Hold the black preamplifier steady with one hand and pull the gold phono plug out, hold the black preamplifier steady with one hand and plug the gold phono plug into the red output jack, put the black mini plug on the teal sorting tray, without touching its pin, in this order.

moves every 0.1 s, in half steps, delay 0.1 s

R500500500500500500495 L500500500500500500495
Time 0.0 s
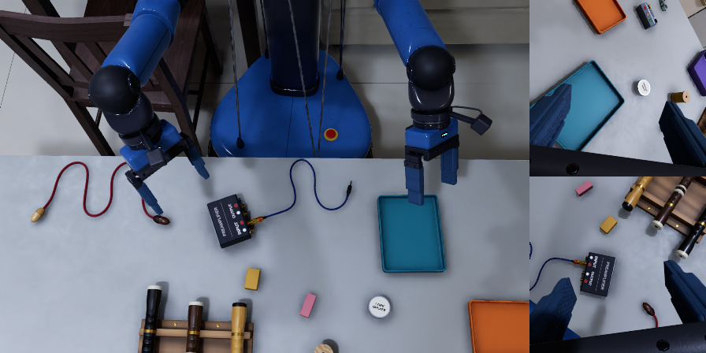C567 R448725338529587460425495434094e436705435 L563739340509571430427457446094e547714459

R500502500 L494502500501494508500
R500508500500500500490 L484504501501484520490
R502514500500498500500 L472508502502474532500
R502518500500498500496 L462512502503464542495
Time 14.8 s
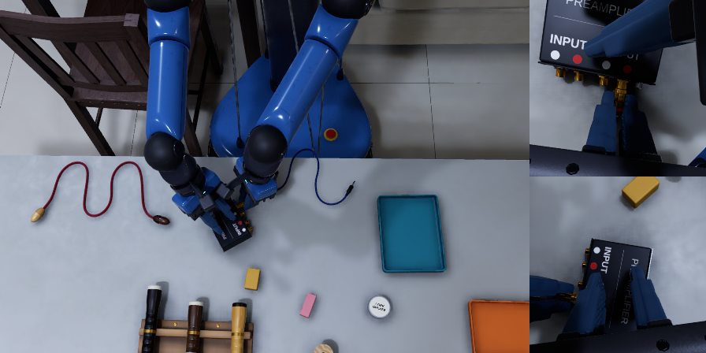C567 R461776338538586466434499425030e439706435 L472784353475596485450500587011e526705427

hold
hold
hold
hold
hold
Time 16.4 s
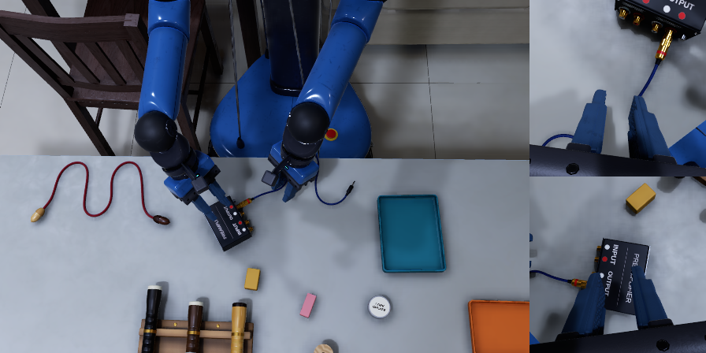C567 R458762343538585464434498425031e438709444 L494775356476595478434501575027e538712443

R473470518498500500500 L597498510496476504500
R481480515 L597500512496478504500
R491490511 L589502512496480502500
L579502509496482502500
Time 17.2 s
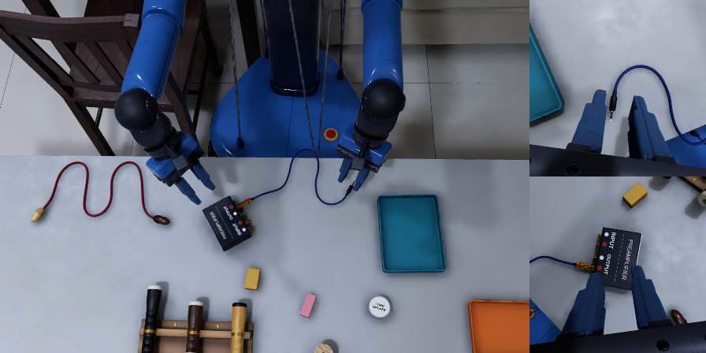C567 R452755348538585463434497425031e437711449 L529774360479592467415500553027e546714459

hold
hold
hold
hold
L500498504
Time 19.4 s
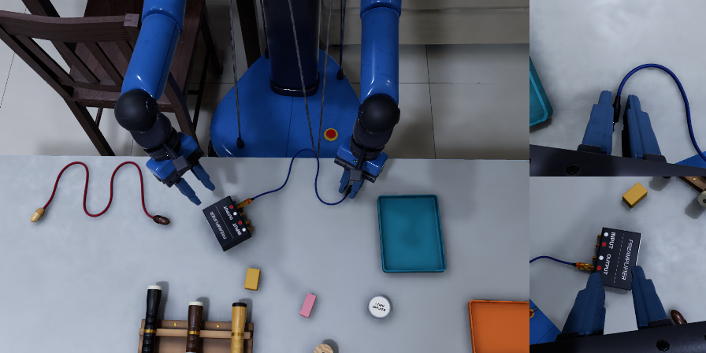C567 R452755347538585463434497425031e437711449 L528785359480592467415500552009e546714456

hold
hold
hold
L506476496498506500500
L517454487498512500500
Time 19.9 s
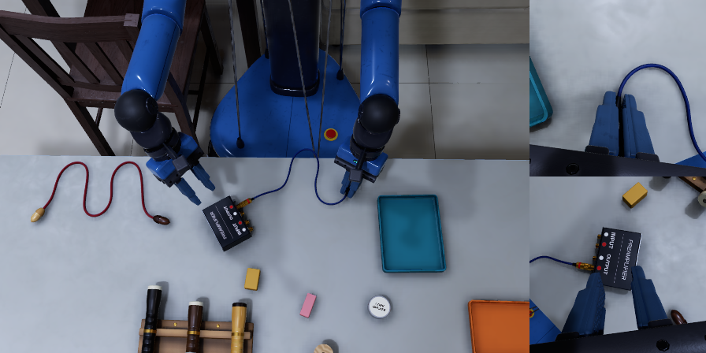C567 R452755347538585463434497425031e437711449 L528785359479592467415500553008e546714456

L540448471500516502500
L563452454500520502500
L577466443500522502500
L582482439500522502500
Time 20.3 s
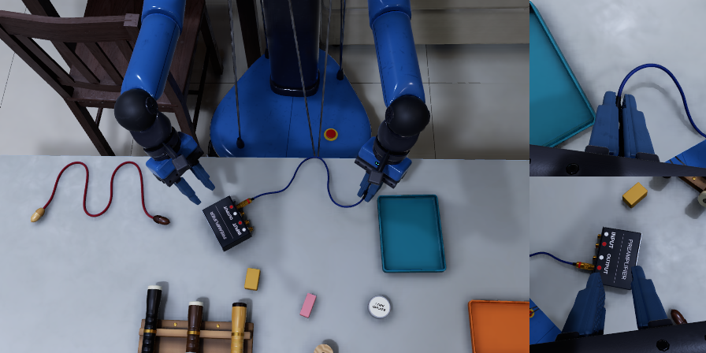C567 R452755348538585463434497425031e437711449 L541773350473591470424499566008e548713446

L584494437498522500500
L582500439496520500500
L577506443496520502500
L567510452498518502500
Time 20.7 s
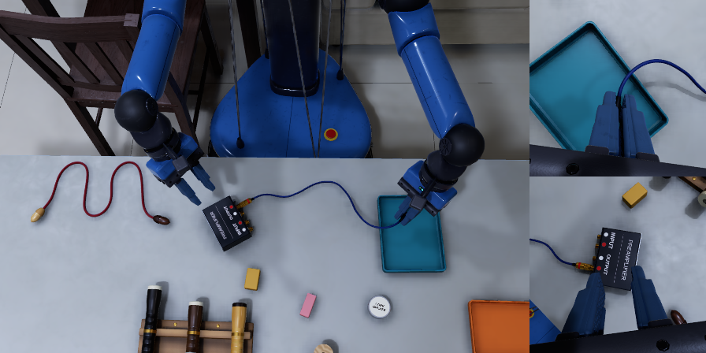C567 R452755347538585463434497425031e437711449 L556773337467590473435499576008e554709432

L552514465498512500500
L535514476498508498500
L515508489
L504502496500502500500
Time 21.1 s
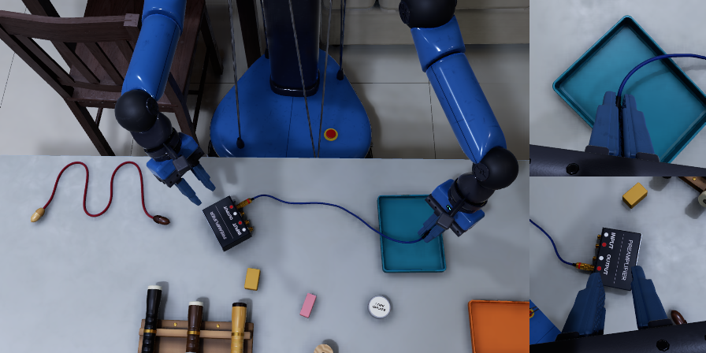C567 R452755347538585463434497425031e437711449 L566776330464590475442500581008e561702418

hold
hold
L488504507
L475510510
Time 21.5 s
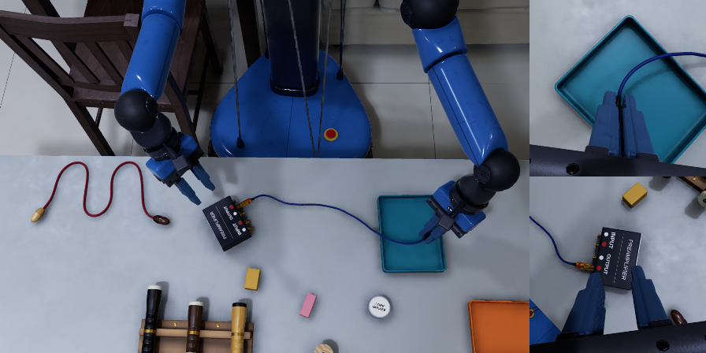C567 R452755348538585463434497425031e437711449 L566776330464590475442500582008e562701417

L465520512
L463528512
L473530510
L488522505498500500536
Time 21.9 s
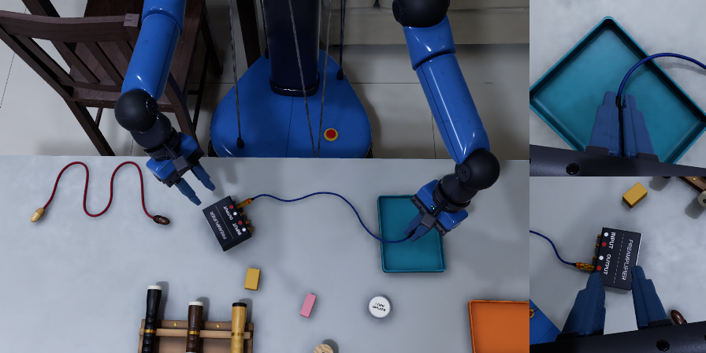C567 R452755348538585463434497425031e437711449 L558782333464590475442500582008e558704420

L498512502
L502504500500500500500
L502500500
hold
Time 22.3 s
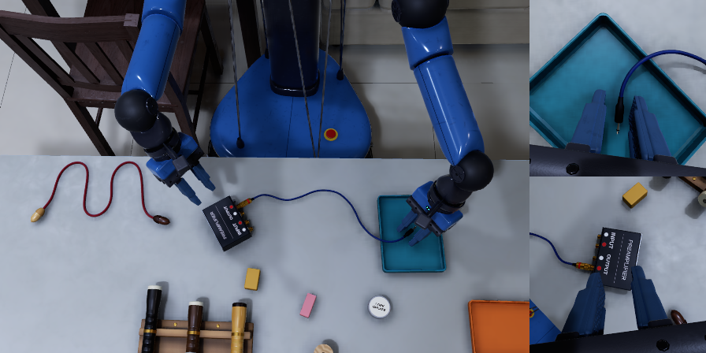C567 R452755347538585463434497425031e437711449 L558784333464590475442500582035e558704420

hold
hold
hold
L500476500
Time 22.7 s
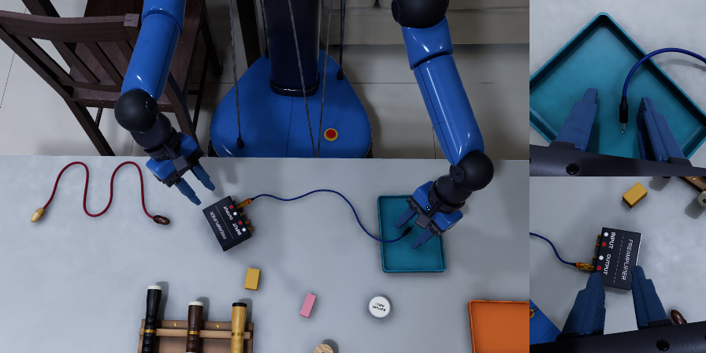C567 R452755348538585463434497425031e437711449 L558784333464590475442500582044e558703420

L502452502498500500500
L506428506496500500500
L511416509496500500500
L517416513496500500500
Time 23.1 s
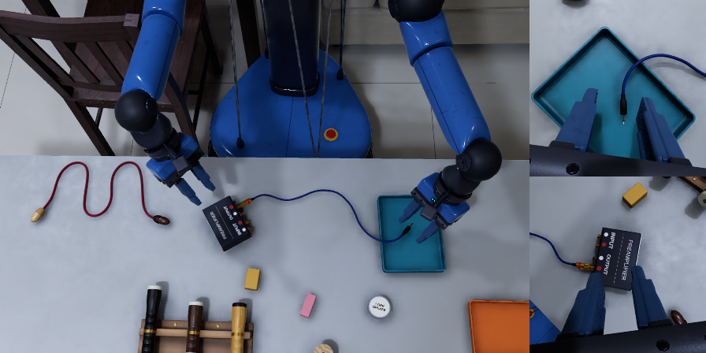C567 R452755347538585463434497425031e437711449 L559772334464589473442502582044e557706424

L521426515496500500500
L521446513496500500500
L517464509
L508482505
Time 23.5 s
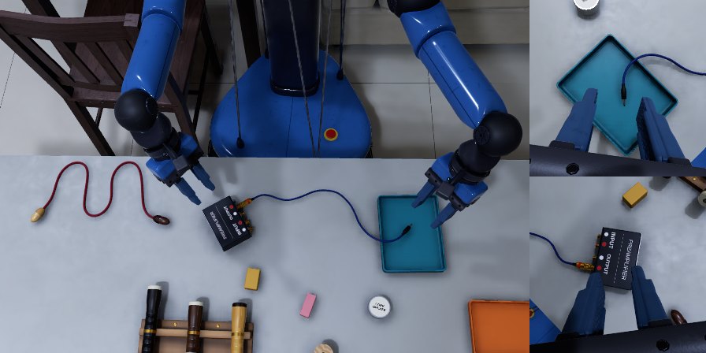C567 R452755348538585463434497425031e437711449 L564758336465589470442505581044e557708429

L502494502
hold
hold
hold
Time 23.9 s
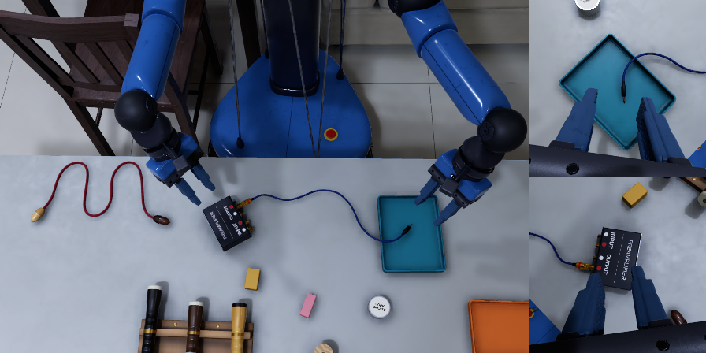C567 R452755347538585463434497425031e437711449 L564757337465589470442504581044e558708430

hold
hold
hold
hold
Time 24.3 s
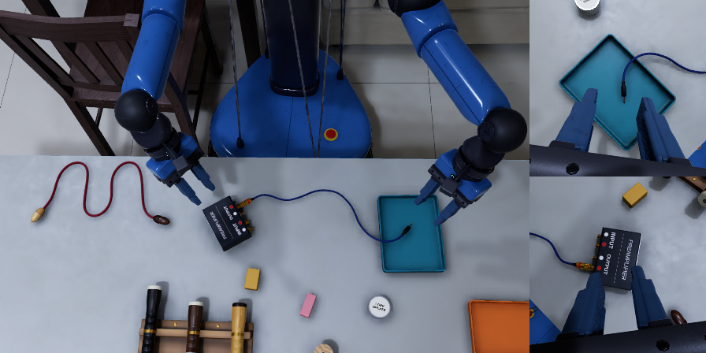C567 R452755347538585463434497425031e437711449 L564757337465589470442504581044e558708430

done
